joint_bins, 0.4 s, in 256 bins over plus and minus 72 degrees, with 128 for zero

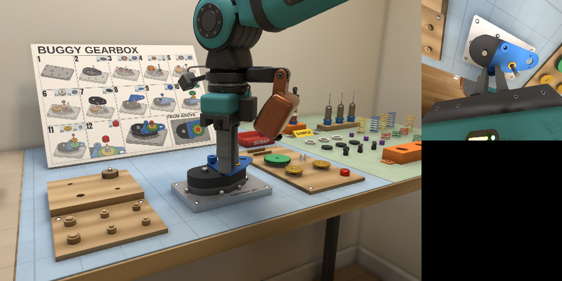R joints 0 -18 126 0 71 163, 457 1 864, 0 0 -100, 30 -95 0, 16. Camera 132 411 1044, 64 -73 -26, -75 -66 0

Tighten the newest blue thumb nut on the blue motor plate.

128 128 128 128 128 129 0
